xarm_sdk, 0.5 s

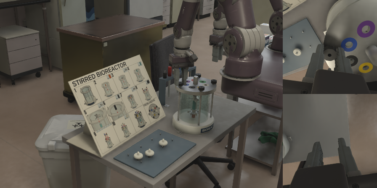R 413 -315 233, 0 0 -100, -1 -100 0, 30. L 382 54 224, 0 0 -100, -57 -82 0, 23. Base. Camera -407 1241 782, 59 -70 -40, -76 -65 0
right.set_servo_cartesian([413.4, -315.3, 233.4, -179.9, -0.2, -0.3])
right.set_gripper_position(272)
left.set_servo_cartesian([382.4, 53.8, 223.6, -179.8, -0.1, -34.9])
left.set_gripper_position(209)
base.move(0.0, 0.0, 0.0)

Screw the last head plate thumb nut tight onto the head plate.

right.set_servo_cartesian([413.6, -315.8, 233.2, -179.9, -0.2, -0.3])
left.set_servo_cartesian([383.5, 53.2, 224.0, -179.9, -0.1, -100.2])
left.set_gripper_position(0)
base.move(0.0, 0.1, 0.0)
